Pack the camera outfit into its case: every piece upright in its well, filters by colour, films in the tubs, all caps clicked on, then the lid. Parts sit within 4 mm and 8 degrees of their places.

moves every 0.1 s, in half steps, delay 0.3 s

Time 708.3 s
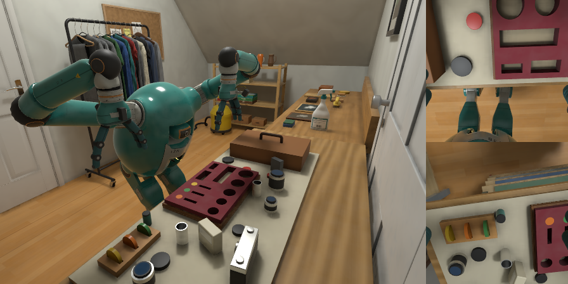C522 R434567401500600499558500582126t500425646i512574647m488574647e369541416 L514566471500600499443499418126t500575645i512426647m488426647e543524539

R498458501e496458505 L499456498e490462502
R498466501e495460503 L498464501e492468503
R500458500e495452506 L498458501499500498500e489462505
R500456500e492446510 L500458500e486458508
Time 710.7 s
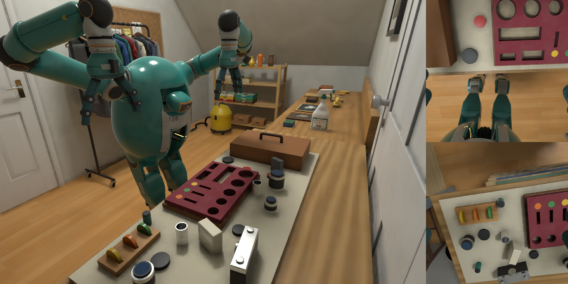C522 R434540400500600499558501581126t500425646i512574647m488574647e367502423 L515539470500600499443499418126t500575645i512426647m488426647e532500541

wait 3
E497501
E479510
E449525
E417541
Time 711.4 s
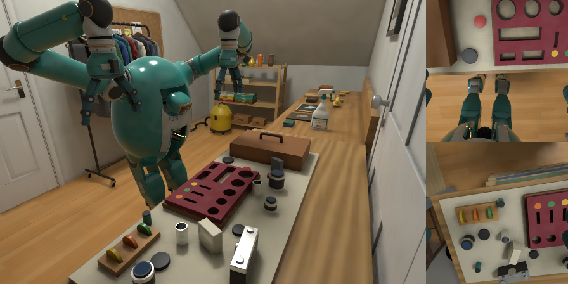C522 R434540400500600499558501581126t500425646i512574647m488574647e367502423 L515539470500600499443499418126t500575645i512426647m488426647e532500541

E397552
E395552
E415542
E447526
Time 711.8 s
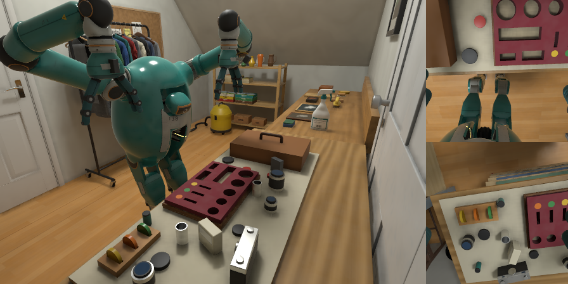C522 R434540400500600499558501581126t500425646i512574647m488574647e367502423 L515539470500600499443499418126t500575645i512426647m488426647e532500541

hold
hold
hold
hold
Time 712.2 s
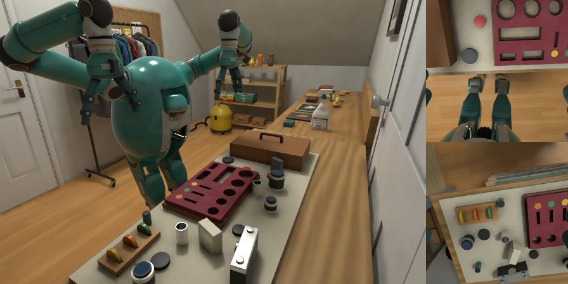C522 R434540400500600499558501581126t500425646i512574647m488574647e367502423 L515539470500600499443499418126t500575645i512426647m488426647e532500541

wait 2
E503500
E518500
E545500
E578500
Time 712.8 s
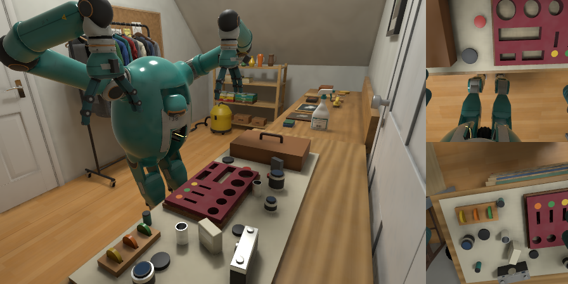C522 R434540400500600499558501581126t500425646i512574647m488574647e367502423 L515539470500600499443499418126t500575645i512426647m488426647e532500541

E608500
E632500
E644500
E645500
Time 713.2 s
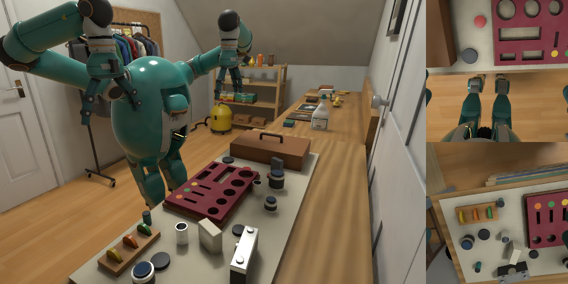C522 R434540400500600499558501581126t500425646i512574647m488574647e367502423 L515539470500600499443499418126t500575645i512426647m488426647e532500541

E635500
E614500
E583500
E548500
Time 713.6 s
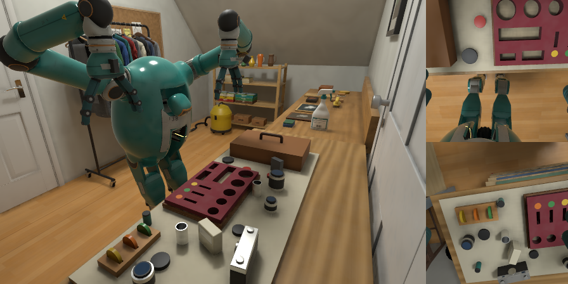C522 R434540400500600499558501581126t500425646i512574647m488574647e367502423 L515539470500600499443499418126t500575645i512426647m488426647e532500541

hold
hold
hold
hold
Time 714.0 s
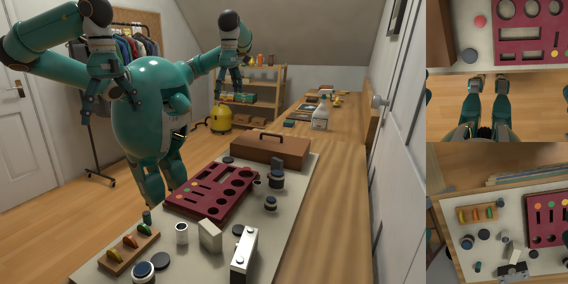C522 R434540400500600499558501581126t500425646i512574647m488574647e367502423 L515539470500600499443499418126t500575645i512426647m488426647e532500541

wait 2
E497498
E479490
E449475
E417459
E396449
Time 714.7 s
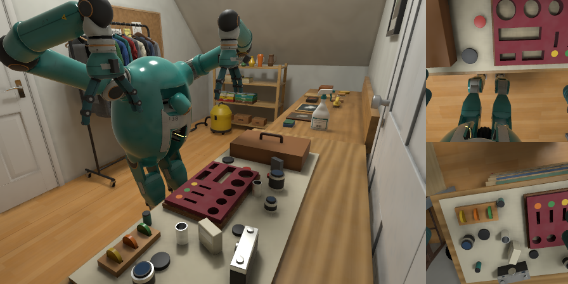C522 R434540400500600499558501581126t500425646i512574647m488574647e367502423 L515539470500600499443499418126t500575645i512426647m488426647e532500541

E395448
E415458
E448474
hold
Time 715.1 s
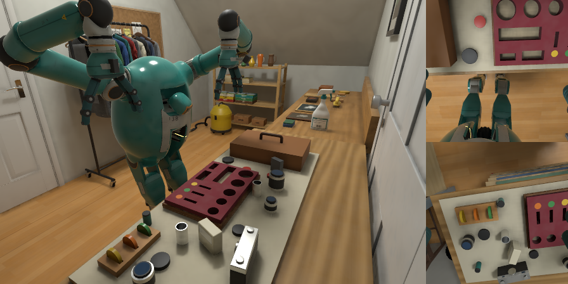C522 R434540400500600499558501581126t500425646i512574647m488574647e367502423 L515539470500600499443499418126t500575645i512426647m488426647e532500541

hold
hold
hold
hold
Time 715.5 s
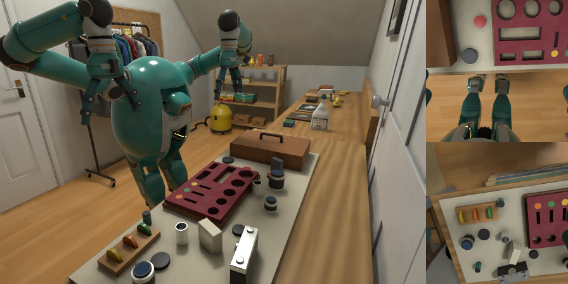C522 R434540400500600499558501581126t500425646i512574647m488574647e367502423 L515539470500600499443499418126t500575645i512426647m488426647e532500541

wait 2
B504495502
B511488506
B519481509
B525475512
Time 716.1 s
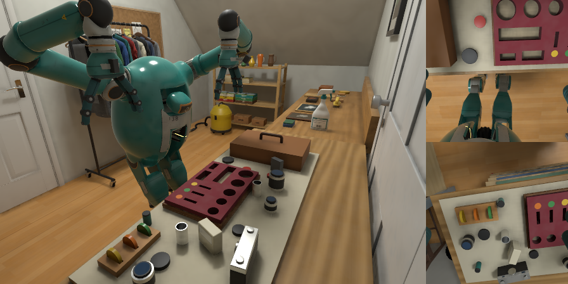C522 R434540400500600499558501581126t500425646i512574647m488574647e367502423 L515539471500600499443499418126t500575645i512426647m488426647e532500541

R503504493 B529471514
B530469515
B530469515
B528471514
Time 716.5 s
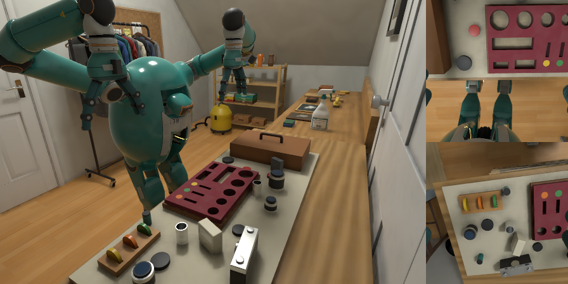C522 R441540388500600499555501583126t500425646i512574647m488574647e371502411 L519539460500600499446499416126t500575645i512426647m488426647e534500533

B524476512
B518481510
B512488506
hold
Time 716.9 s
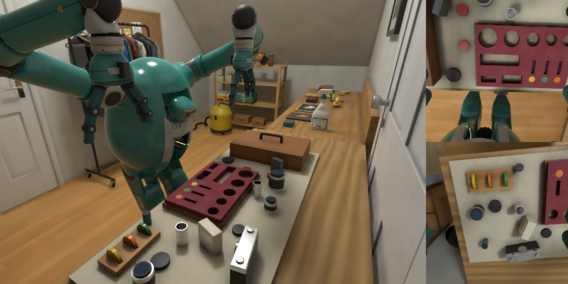C522 R451540370500600499552500586126t500425646i512574647m488574647e381502390 L526539446500600499449500414126t500575645i512426647m488426647e537500520

hold
hold
hold
hold
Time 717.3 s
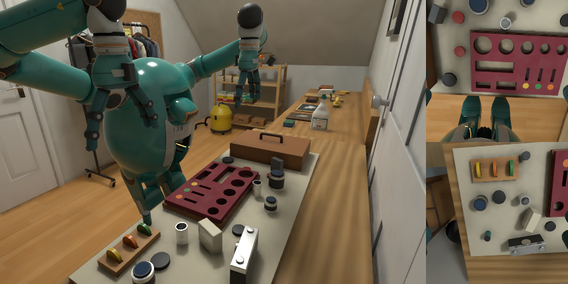C522 R455540364500600499550500586126t500425646i512574647m488574647e385502381 L528539441500600499451500413126t500575645i512426647m488426647e539500514

hold
hold
hold
R497502523t500504500i500496500m500496500 L521502500t500496500i500504500m500504500
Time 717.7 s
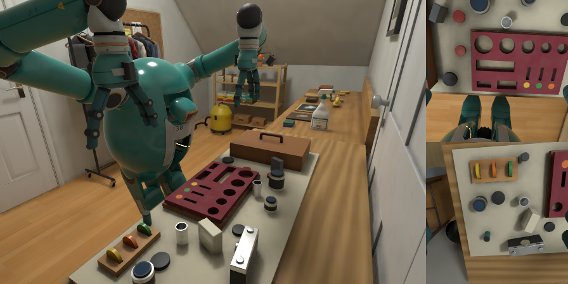C522 R454540365500600499550501586126t500425646i512574647m488574647e385502381 L528539442500600499451500413126t500575645i512426647m488426647e539500514

R494510545t500512500i500488500m500488500 L546508497t500488500i500512500m500512500
R492526567 L570524497t500488500i500512500m500512500
R490544579t500510499i500490499m500490499 L583542496t500490500i500511500m500511500
R491570572t500507499i500490499m500490499 L580568496t500493500i500511500m500511500
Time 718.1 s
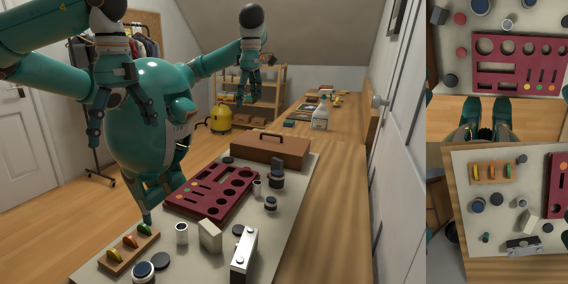C522 R454540368500600499550501586126t500427646i512571647m488571647e384503381 L531540442500600499451499413126t500573646i512429647m488429647e539500514

R491594561t500506500i500489500m500489500 L570590494t500494500i500511500m500511500
R494612545t500506500i500488500m500488500 L557606495t500494500i500511500m500511500
R496616530t500506500i500487500m500487500 L542612497t500494500i500511500m500511500
R497608518503500501500t500507500i500488500m500488500 L529616498t500493500i500511500m500511500
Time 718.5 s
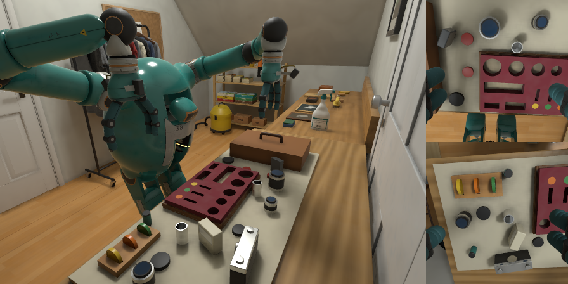C522 R452553384500600499550501586099t500440645i512556646m488556646e380508381 L548551441500600500451500413099t500560646i512444647m488444647e542506514

R499598510t500508500i500488500m500488500 L520616498t500492500i500504500m500504500
R500576504t500509500i500488500m500488500 L512608500t500491500i500504500m500504500
R499554503t500509500i500488500m500488500 L507598501t500491500
R500528500t500509500i500495500m500495500 L503578501t500500499i500504500m500504500
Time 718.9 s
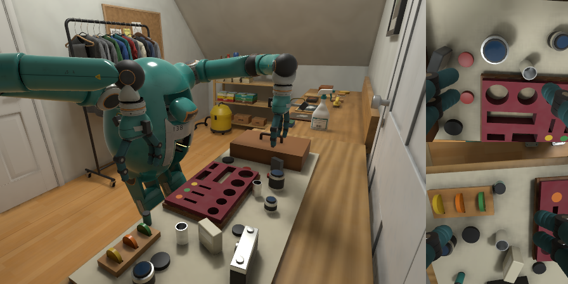C522 R451577390499600500550500586077t500448645i512542646m488542646e378512380 L557576441500600500451500413079t500552646i512457647m488457647e545519515

Rt500509500i500495500m500495500 L500556500t500490499i500513499m500513499
Rt500512500i500497500m500497500 L500528500t500497500i500501500m500501500
Rt500508500i500499500m500499500 L500508500t500487499i500507499m500507499
Rt500508499i500492499m500492499 Lt500501500i500494500m500494500
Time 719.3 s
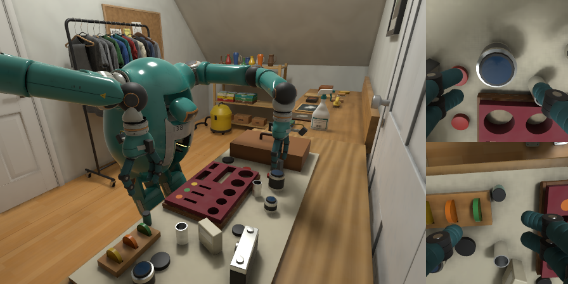C522 R451587391500600500550500586056t500458646i512531647m488531647e380510380 L558596441501600500451500413068t500545646i512460647m488460647e546531514

Rt500503500i500499500m500499500
Rt500507499i500495499m500495499
Rt500516496i500490497m500490497 Lt500503500
Rt500501500i500502500m500502500 L500502500
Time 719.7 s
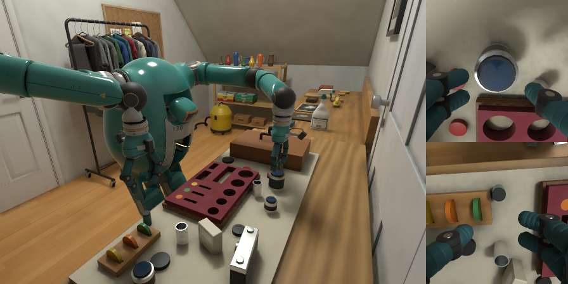C522 R451587391500600500550500586041t500469645i512527646m488527646e380510380 L558598441501600500451500413057t500537645i512464646m488464646e546533514

L502516499
Ri500507502m500507502 L502530499
L502540499
L500544500
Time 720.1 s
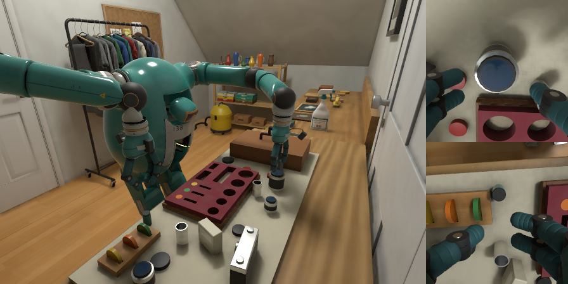C522 R451587391500600500550500586028t500477644i512523645m488523645e380510380 L558599441501600500451500413065t500541645i512460647m488460647e546533514

L500536500
L500524500
L500510500
L500504500
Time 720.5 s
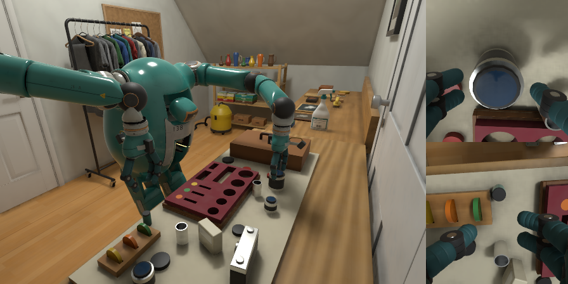C522 R451587391500600500550500586039t500472645i512528647m488528647e380510380 L558607441501600500451500413065t500541645i512460647m488460647e545537514

hold
L500500500
Lt500496500i500504500m500504500
L500500500t500495500i500505500m500505500
L500502500t500495500i500505500m500505500
Lt500495500i500505500m500505500
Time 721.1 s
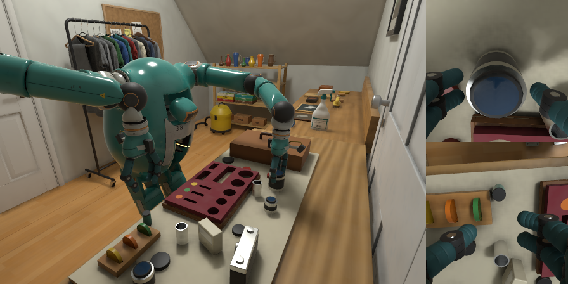C522 R451587391500600500550500586039t500472645i512528647m488528647e380510380 L559610440501600500451500413065t500541645i512460647m488460647e545539513

Lt500495500i500505500m500505500
Lt500495500i500505500m500505500
Lt500501500i500505500m500505500
Lt500495499i500503499m500503499
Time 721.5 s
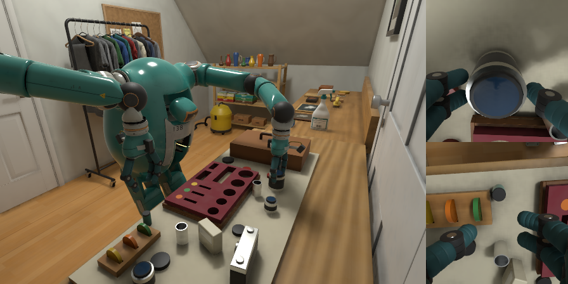C522 R451587391500600500550500586039t500472645i512528647m488528647e380510380 L559610440501600500451500413053t500536645i512465647m488465647e545539513

Lt500486497i500509498m500509498
Lt500477494i500515497m500515497
L500496500t500477493i500516496m500516496
L498480501t500477493i500518496m500518496
L495462503
L476448511
L455444521
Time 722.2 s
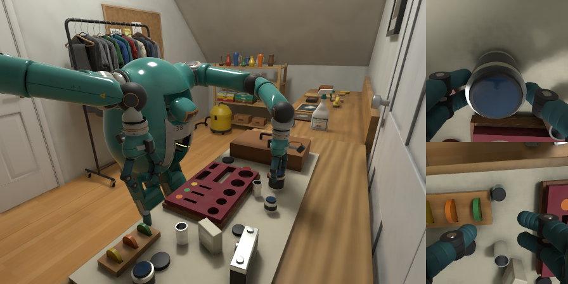C522 R451587391500600500550500586039t500472645i512528647m488528647e380510380 L558610440501600500451500413048t500533645i512468646m488468646e545539513

L431456532501498502500
L416472539
L416490539
L427498533
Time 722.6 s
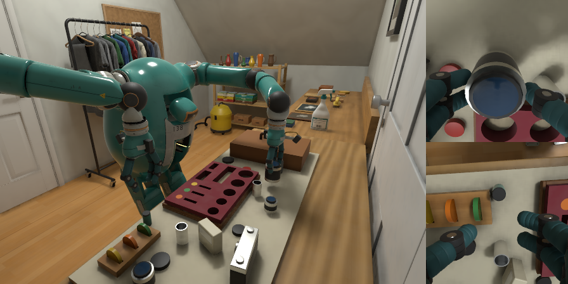C522 R451587391500600500550500586039t500472645i512528647m488528647e380510380 L553600443501600499451500413048t500533645i512468646m488468646e547533517

L447510524
L468514513
L487510505
hold
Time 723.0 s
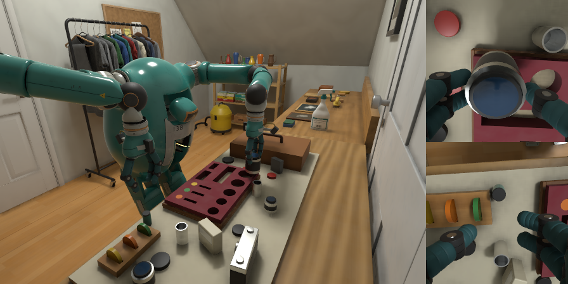C522 R451587391500600500550500586039t500472645i512528647m488528647e380510380 L536597451501600499451500413048t500533645i512468646m488468646e550531524

hold
hold
L498504501
L497512499503500501500
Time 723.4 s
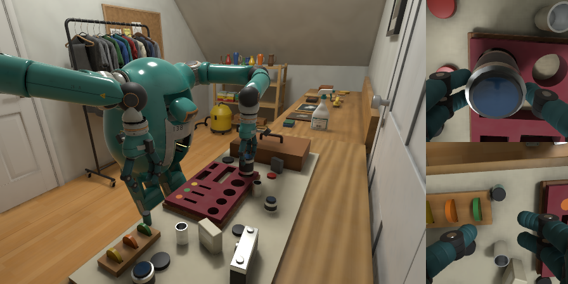C522 R451587391500600500550500586039t500472645i512528647m488528647e380510380 L532599452500600500451500413048t500533645i512468646m488468646e550532525

L499514498
L500514500
L500520500
L500524500
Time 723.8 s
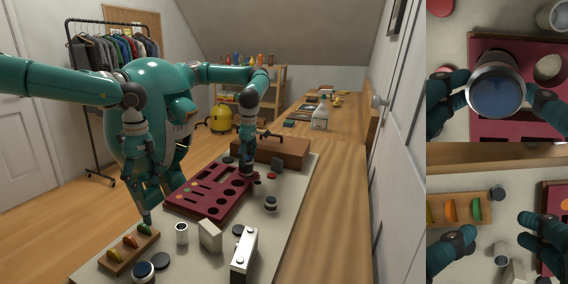C522 R451587391500600500550500586039t500472645i512528647m488528647e380510380 L531601452500600501451501413048t500533645i512468646m488468646e550533524

L500522500
L500518500
L500510500
hold
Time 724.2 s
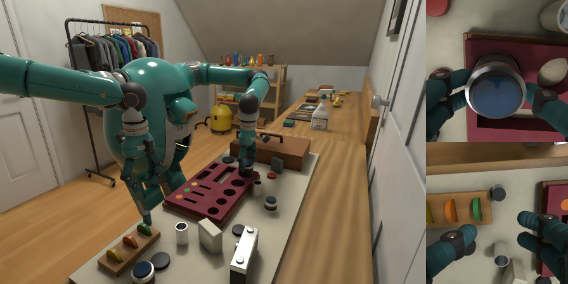C522 R451587391500600500550500586039t500472645i512528647m488528647e380510380 L531606452500600501451501413048t500533645i512468646m488468646e550535523

hold
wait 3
Re497512495
hold
R499498498
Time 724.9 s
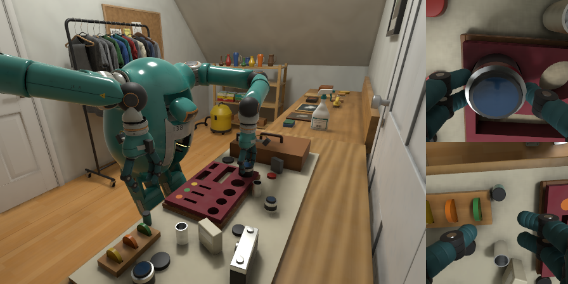C522 R451587391500600500550500586039t500472645i512528647m488528647e380510380 L532608452500600501451501413048t500533645i512468646m488468646e550537523

Re494520494 L500498500
hold
R500500500e493530492
R497502499500502500500e495548491
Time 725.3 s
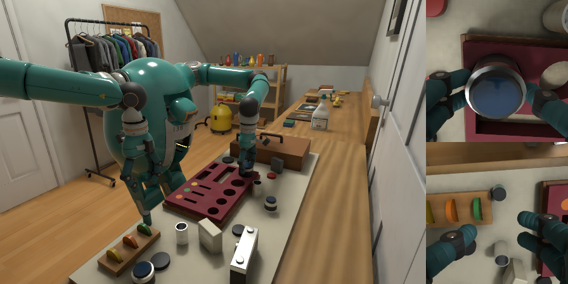C522 R451587390500600500550500586039t500472645i512528647m488528647e379512379 L532608452500600501451501413048t500533645i512468646m488468646e550537523

Re497556490
Rt500497500i500503500m500503500e500556491 L500500500t500481495i500515497m500515497
R514500492500506500500t500493500i500506500m500506500e512522489 Lt500492499i500507499m500506499
R531500482500514500500e532490487 L500502500t500501500i500499500m500499500
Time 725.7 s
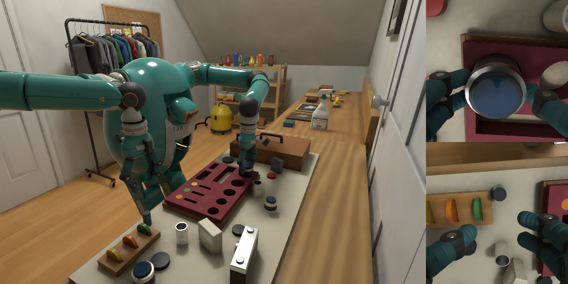C522 R451587391500600500551500586039t500472645i512528647m488528647e378520378 L531608452500600501451501413048t500533645i512468646m488468646e550537523

R545498474500524500500e542514481 Lt500502500i500498500m500498500e500496500
R556498468500530500500e555554475 Lt500503500i500497500m500497500
R564498463499534498500 L502492499t500503500i500496500m500496500
R577502458500544500500 L498480501t500505500i500495500m500494500
